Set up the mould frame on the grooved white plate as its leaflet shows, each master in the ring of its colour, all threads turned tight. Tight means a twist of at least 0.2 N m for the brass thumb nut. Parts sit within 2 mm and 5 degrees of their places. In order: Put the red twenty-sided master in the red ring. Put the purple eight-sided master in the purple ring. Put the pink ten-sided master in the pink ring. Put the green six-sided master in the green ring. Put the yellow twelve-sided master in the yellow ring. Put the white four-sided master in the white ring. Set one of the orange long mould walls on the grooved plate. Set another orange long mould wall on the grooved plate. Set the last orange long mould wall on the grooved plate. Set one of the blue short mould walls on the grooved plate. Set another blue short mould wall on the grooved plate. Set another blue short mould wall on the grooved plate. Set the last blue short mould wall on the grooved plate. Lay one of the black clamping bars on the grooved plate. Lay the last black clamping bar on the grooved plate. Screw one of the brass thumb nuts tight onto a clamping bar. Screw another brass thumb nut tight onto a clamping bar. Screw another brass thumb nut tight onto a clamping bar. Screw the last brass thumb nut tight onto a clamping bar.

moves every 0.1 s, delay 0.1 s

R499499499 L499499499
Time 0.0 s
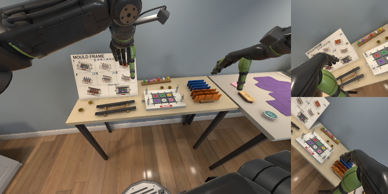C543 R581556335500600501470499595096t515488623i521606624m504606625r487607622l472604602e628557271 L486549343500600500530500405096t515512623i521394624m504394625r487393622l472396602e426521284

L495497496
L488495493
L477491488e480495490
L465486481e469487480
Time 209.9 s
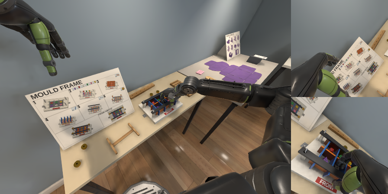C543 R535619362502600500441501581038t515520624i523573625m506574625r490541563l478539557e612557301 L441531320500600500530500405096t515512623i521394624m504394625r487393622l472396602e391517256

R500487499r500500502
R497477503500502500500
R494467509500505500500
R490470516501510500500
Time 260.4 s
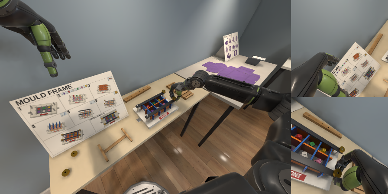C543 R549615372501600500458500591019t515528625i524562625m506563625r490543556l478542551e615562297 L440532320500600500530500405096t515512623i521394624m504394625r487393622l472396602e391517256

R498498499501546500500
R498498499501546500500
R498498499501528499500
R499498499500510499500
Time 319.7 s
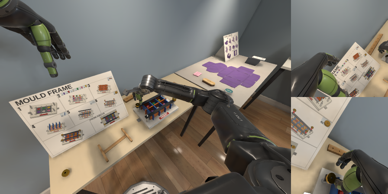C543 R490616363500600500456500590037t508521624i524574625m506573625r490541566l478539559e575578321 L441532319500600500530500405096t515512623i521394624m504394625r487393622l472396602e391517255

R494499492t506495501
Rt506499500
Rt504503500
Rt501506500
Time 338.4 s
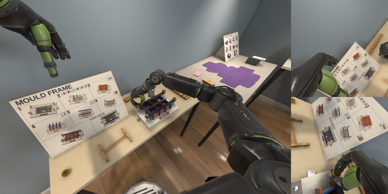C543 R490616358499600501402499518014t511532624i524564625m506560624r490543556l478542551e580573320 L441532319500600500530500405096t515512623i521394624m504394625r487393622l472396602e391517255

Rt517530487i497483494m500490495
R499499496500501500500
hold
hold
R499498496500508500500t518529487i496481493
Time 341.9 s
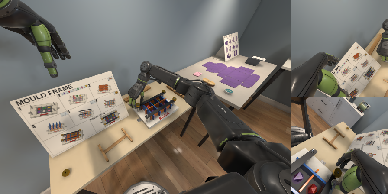C543 R490616358501600500431501427038t515520625i523574625m507574626r490540566l479539559e556571326 L441533319500600500530500405096t515512623i521394624m504394625r487393622l472396602e391517255

Rt500505500i500495500m500494500
Rt500505500i500495500m500494500
R500499499t500505500i500495500m500494500
Rt500505500i500494500m500494500
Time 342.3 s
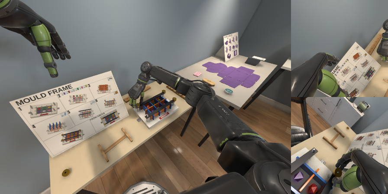C543 R490616358500600501431501427026t515526625i523567626m507566626r490540566l479539559e557571326 L441532319500600500530500405096t515512623i521394624m504394625r487393622l472396602e391517255

Rt500503500i500494500m500499499
Rt500506498i500497499m499495498
Rt501518494i499492497m499490495r500500498l500500498
Rt502528489i498488495m499485493r500500497
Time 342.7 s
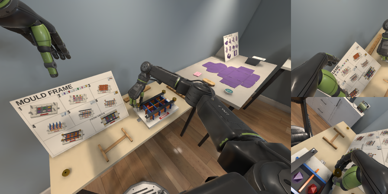C543 R490616358500600501431501427020t515528625i524564626m506563626r490540566l479539559e557571326 L441532319500600500530500405096t515512623i521394624m504394625r487393622l472396602e391517256

Rt502522492i498490496m500488495l501500497
R500499499500502500500i498489496r500500497
R500498499500508500500t503522492m499488495r500500497l501501498
R501498499500514500500t503523492l500500498
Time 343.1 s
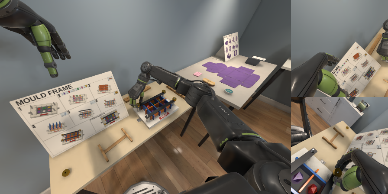C543 R490616358500600501429501429018t515529624i524563625m507563625r490540562l479539556e557571326 L441533319500600500530500405096t515512623i521394624m504394625r487393622l472396602e391517255

R501499499500518501500t504526490i498488496m499486494r500500497l500500498
R500499500501519501500t505529489i498487496m499485494l500500498
R500499500501518500500t506530488i498487495m499484493r500501497l500501498
R500498501500517500500m499483492l500501498
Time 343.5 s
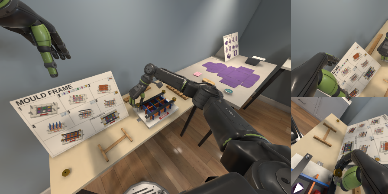C543 R490616358500600501414500450017t514530624i524561625m506564626r490540559l479540553e565573325 L441532319500600500530500405096t515512623i521394624m504394625r487393622l472396602e391517256

R499498502500511500500i498489496m499482492r500501498
hold
R499499502501502500500r500501499l500501499
hold
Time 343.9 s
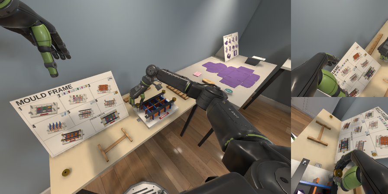C543 R490616358500600500408500461017t513530624i524560624m507564626r490541557l478541552e568574324 L441532320500600500530500405096t515512623i521394624m504394625r487393622l472396602e391518256

hold
R500499502501508500500t508529488m499481491r500502499e507497499
R500499502501516500500
R500499502501519500500
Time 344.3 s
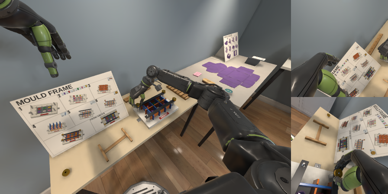C543 R490617358500600501405500468017t513530624i524560624m508565626r490543556l478542551e570574324 L441533320500600500530500405096t515512623i521394624m504394625r487393622l472396602e391518256

R500499502500518501500
R500498502500512501500t511530488m496479490
R499498503
Rt514530488i498492497
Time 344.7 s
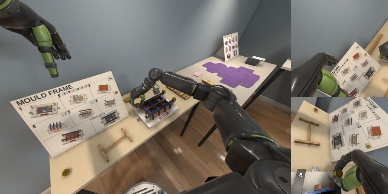C543 R490617358499600500401499487016t510531624i524559624m507566626r490543556l478542551e576574323 L441533320500600500530500405096t515512623i521394624m504394625r487393622l472396602e391518256

hold
Rt510523492i498492497m500487494
Rt503508498i499497499m500496499
Rt499499500i499500500m500502500
Rt499497500i499503500m500504500
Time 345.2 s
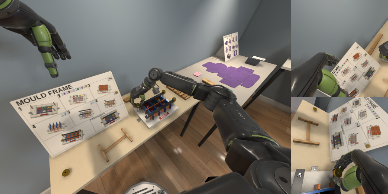C543 R490616358499600500401499488017t512530624i525561625m505563626r490543556l478542551e576574322 L441533320500600500530500405096t515512623i521394624m504394625r487393622l472396602e391518256

R500499501t500496500i500504500m500505500
Rt502490500i500510500m501509500r500498504l500498504
Rt503492500i500512500l500499503
Rt503496500i499507500r500498507l501498505
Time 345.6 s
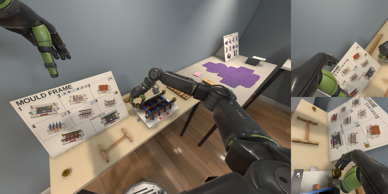C543 R490616358499600501401499488033t512522624i525569625m505571626r490542558l478540553e576574322 L441533319500600500530500405096t515512623i521394624m504394625r487393622l472396602e391518255

Rr500500504l501500503
Rr500500504l500500503
R500498499l500500502
R500491499501500499500r500500502
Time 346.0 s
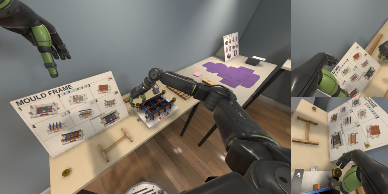C543 R490616358499600501401499488038t515520624i524574625m506574626r490541564l478540557e576574322 L441533319500600500530500405096t515512623i521394624m504394625r487393622l472396602e391518256

R500484497l500500501
R497478488500500500500r500499501l500500501
R492476476r500499501e504489501
R488486463l501499501e505492500
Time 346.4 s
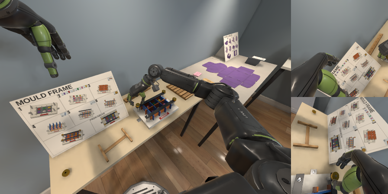C543 R489609355500600501401500489038t515520624i524574625m506574626r490540565l478540559e576571322 L441533319500600500530500405096t515512623i521394624m504394625r487393622l472396602e391518255

R485499454e504499499
R483505452e501504499
R482505452499499501500e495503501
R480505453e491504502
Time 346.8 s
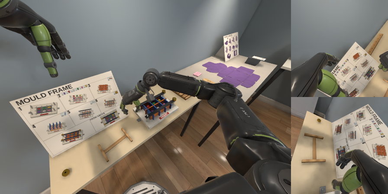C543 R482609335500600501401500488038t515520624i524574625m506574626r490540566l479539559e578569322 L441532319500600500530500405096t515512623i521394624m504394625r487393622l472396602e391518256

R478505454
R474505455500499501500
R472505457
R469506458
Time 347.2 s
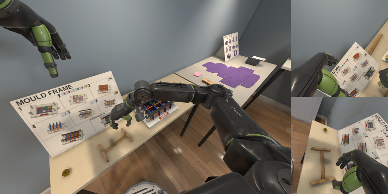C543 R471612316499600501401499487038t515520624i524574625m506574626r490540566l479539559e572571324 L441533319500600500530500405096t515512623i521394624m504394625r487393622l472396602e391518256

R467506460
R465505463500499501500
R463505465e456505500
R461505468e453503497
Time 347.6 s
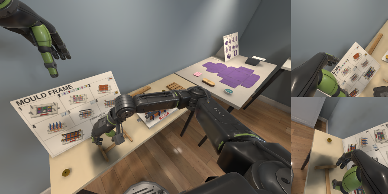C543 R456615299498600500401498486038t515520624i524574625m506574626r490540566l479539559e555575325 L441533320500600500530500405096t515512623i521394624m504394625r487393622l472396602e391518256

R460505471
R458504473500500501500
R457504474
R457504475500499501500
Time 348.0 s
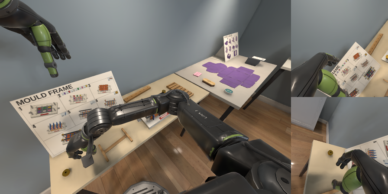C543 R438617286498600500401498486038t515520624i524574625m506574626r490540566l479539559e534577323 L441533319500600500530500405096t515512623i521394624m504394625r487393622l472396602e391518256

R457506476
R461511479
R468517482
R482518490
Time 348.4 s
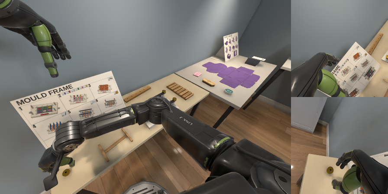C543 R419622277499600500401499485038t515520624i524574625m506574626r490540566l479539559e515579314 L441533320500600500530500405096t515512623i521394624m504394625r487393622l472396602e392517256

R495516496
R501509500
Re501499501
R501499500500500501500
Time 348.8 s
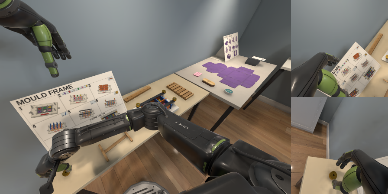C543 R416628275498600500401498485038t515520624i524574625m506574626r490540566l479539559e510582310 L441533320500600500530500405096t515512623i521394624m504394625r487393622l472396602e392517256

R501499500
hold
hold
hold
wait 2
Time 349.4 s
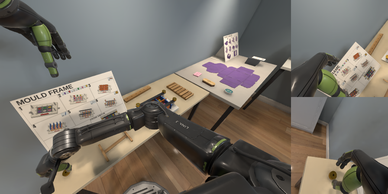C543 R416628275497600500401497485038t515520624i524574625m506574626r490540566l479539559e511582310 L441533320500600500530500405096t515512623i521394624m504394625r487393622l472396602e392517256

R502499500
hold
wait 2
R501503499
R502508499
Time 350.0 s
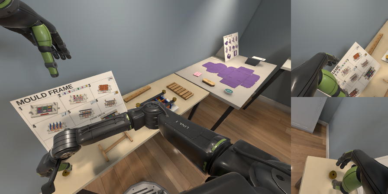C543 R416628275497600500401497485038t515520624i524574625m506574626r490540566l479539559e511582310 L441533320500600500530500405096t515512623i521394624m504394625r487393622l472396602e392517256

R502511499
R501511500
R501510500
R501507499
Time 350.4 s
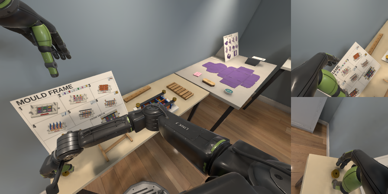C543 R416632275497600500401497485038t515520624i524574625m506574626r490540566l479539559e511584310 L441533320500600500530500405096t515512623i521394624m504394625r487393622l472396602e392517256

R501503499
hold
hold
R501499500t500504501i500496501m500495500
R501500500
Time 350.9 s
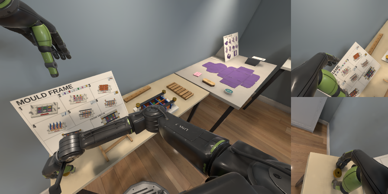C543 R416635275497600500401497485038t515520624i524574625m506574626r490540566l479539559e512586309 L441533320500600500530500405096t515512623i521394624m504394625r487393622l472396602e392517256

Rt500504500i500495500m500495500
Rt500506500i500493500m500495500
Ri500493500m500495500
Rt500505500i500494500m500494500
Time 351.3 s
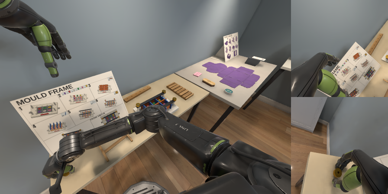C543 R416635275497600500401497485027t515525625i524568626m506567626r490540566l479539559e512586309 L441533320500600500530500405096t515512623i521394624m504394625r487393622l472396602e392517256

Rt500506500i500493500m501494500
Rt500503499i499498499m500499499
Rt501508498i499497499m500498498r500500499l500500499
Rt501512496i499495498m500496497r500500497l500500497
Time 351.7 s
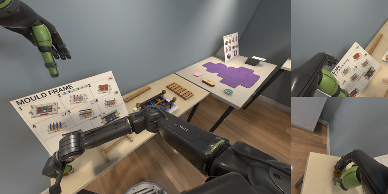C543 R416635275497600500401497485020t515527625i524562626m506563626r490540566l479539559e512586309 L441533320500600500530500405096t515512623i521394624m504394625r487393622l472396602e392517256

Rt501510498i499496499m500496499l501500497
R501498499t501508498m500496499r500500497
R501492499i499495498r500500497l501501497
R503485501
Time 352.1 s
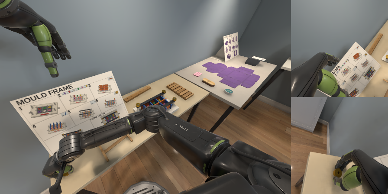C543 R416635275497600500401497485019t515529624i524563626m506564626r491540563l479539556e512586309 L441533320500600500530500405096t515512623i521394624m504394625r487393622l472396602e392517256

R512476508500499500500r499500497l500500498
R523472515i499496499r499500497l500500498
R533474523500499500500
R540480527500498499500t501510497m500495498r500501498l500501498e538487523
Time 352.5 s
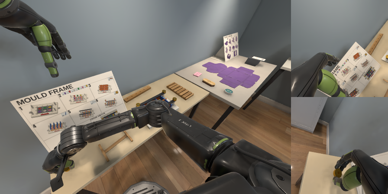C543 R421626279497600500401497484019t515528625i524562625m506564626r490540559l479539554e516581314 L441533320500600500530500405096t515512623i521394624m504394625r487393622l472396602e392517256

R542482529500498499500t501511497i499494499e541486521
R542483529500498499500t501512497i499494498m500494497l500501499e542488517
R543484529500498499500t501511497r500501499l500501499e545490514
R543485529500498499500e547490511
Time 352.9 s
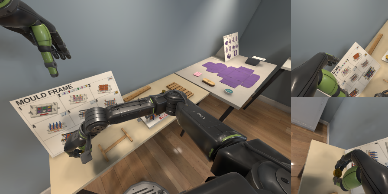C543 R439618291498600500402498482019t515529624i524562626m507564625r490541557l479540552e534576323 L441532320500600500530500405096t515512623i521394624m504394625r487393622l472396602e391517256

R543486530500498499500m499495498r500501499
R543487530500498499500
R544488530500498499500
R543488530500498499500r499502499l500501500
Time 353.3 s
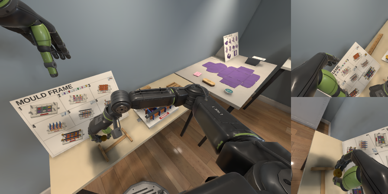C543 R457612304498600501402499479019t515529624i524562625m506563625r490542556l478541551e555572326 L441532319500600500530500405096t515512623i521394624m504394625r487393622l472396602e391517256

R543490530500498499500
R543491529500497499500
R544491530
R544492530499498499500e536494489
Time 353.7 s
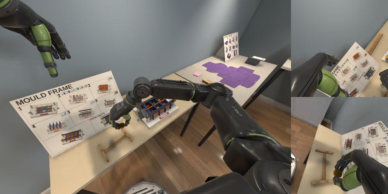C543 R476607317499600501403499476019t515529624i524562625m506563625r490543556l478542551e574570324 L441532319500600500530500405096t515512623i521394624m504394625r487393622l472396602e391517256

R543493530500498499500e531492489
R542494530500498499500
R540501528500498499500t501510498i499496499m500496499
R535508524t501509498
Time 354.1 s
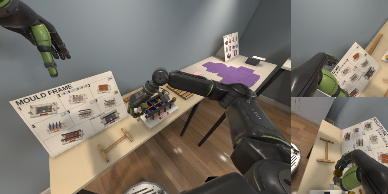C543 R495604331499600501404500473019t515529624i524562625m506563625r490543556l478542551e588568318 L441532319500600500530500405096t515512623i521394624m504394625r487393622l472396602e391517256

R521513514500499499500t501508498
R507515504i500496499
R501510499
hold
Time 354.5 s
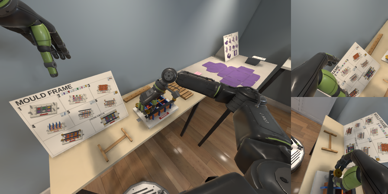C543 R505610338500600500404500471019t515529624i524562625m506564625r490543556l478542551e593570315 L441532319500600500530500405096t515512623i521394624m504394625r487393622l472396602e391517256

hold
hold
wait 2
R498499499
hold
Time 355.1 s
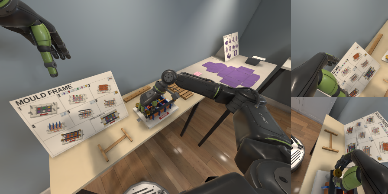C543 R505611338500600501404501471019t515529624i524562625m506564625r490543556l478542551e594570315 L441532319500600500530500405096t515512623i521394624m504394625r487393622l472396602e391517256

hold
hold
R499500498
R499501497
R500502498
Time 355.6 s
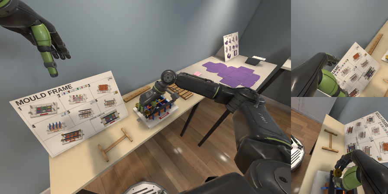C543 R504611338500600501404501471019t515529624i524562625m506564625r490543556l478542551e593570315 L441532319500600500530500405096t515512623i521394624m504394625r487393622l472396602e391517256

R500502499
R500503499
R500503499
R500502499
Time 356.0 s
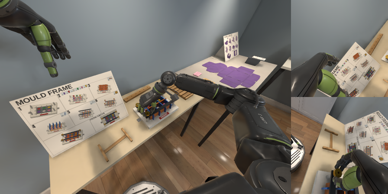C543 R504613338500600501404501471019t515529624i524562625m506564625r490543556l478542551e593571315 L441532319500600500530500405096t515512623i521394624m504394625r487393622l472396602e391517256

R500501499
hold
R500500499
hold
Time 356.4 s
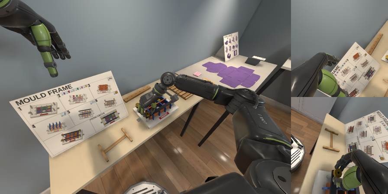C543 R505614338500600501404500471019t515529624i524562625m506564625r490543556l478542551e593571315 L441532319500600500530500405096t515512623i521394624m504394625r487393622l472396602e391517256

hold
R500500499
R500502499
R500503499
R500503499500503500500
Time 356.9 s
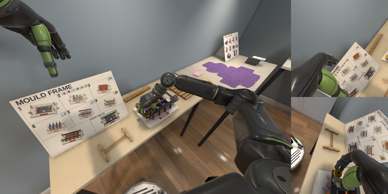C543 R505614338500600501404501471019t515529624i524562625m506564625r490543556l478542551e593572315 L441532319500600500530500405096t515512623i521394624m504394625r487393622l472396602e391517256

R500501499500519500500
R500500499501536500500
R500499499501543500500e517491490
R500499499500542500500t501509498e510499493
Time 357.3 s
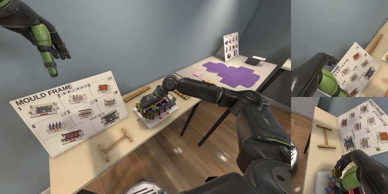C543 R505615338501600501400501499019t515528624i524562625m506563625r490543556l478542551e598571312 L441532319500600500530500405096t515512623i521394624m504394625r487393622l472396602e391517256

R500500499500542500500t501510498i499496499m500495498e500518495
R500500499501546500500t502511498i499495499m500494498e493528498
R500499499501549500500t502511497
R500499500501551500500
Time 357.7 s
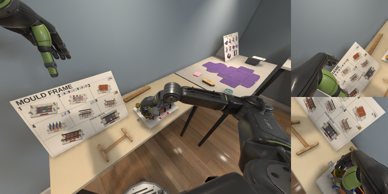C543 R504615338501600500420500560018t514529624i524562625m506564625r490543556l478542551e599576310 L441532320500600500530500405096t515512623i521394624m504394625r487393622l472396602e391518256

R500499500501547500500m500493497
R500499499501528500500
R500499499500510499500
Rt502509498i499496499m500494498
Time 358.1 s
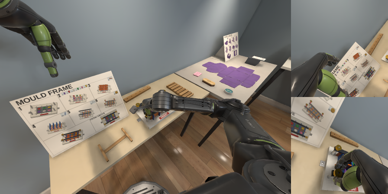C543 R505615338499600501470499595018t514529624i524561626m506564625r490543556l478542551e588583314 L441532320500600500530500405096t515512623i521394624m504394625r487393622l472396602e391517256

Rt502507498i499497499m500495498
hold
hold
R501499499r500500501
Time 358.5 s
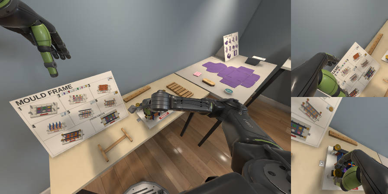C543 R504615338500600501472499596019t515529624i524562626m507564625r490543556l478542551e587583315 L441532319500600500530500405096t515512623i521394624m504394625r487393622l472396602e391517256

hold
hold
R501499498499500500500t501505499i499497499m499497499
Rt500502500i500499500m500499500
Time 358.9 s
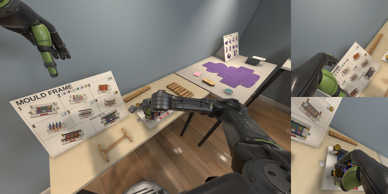C543 R505616338500600501472500596019t515529624i524562626m507564625r490543557l478542551e587583315 L441532319500600500530500405096t515512623i521394624m504394625r487393622l472396602e391517256

Rt500498500i500501500m500501500
R499499500t500496500i500503500m501503500
R493499506t500494500i500506500m500505500
R487498513t500492500i500511499m500508499r500498504l500500503
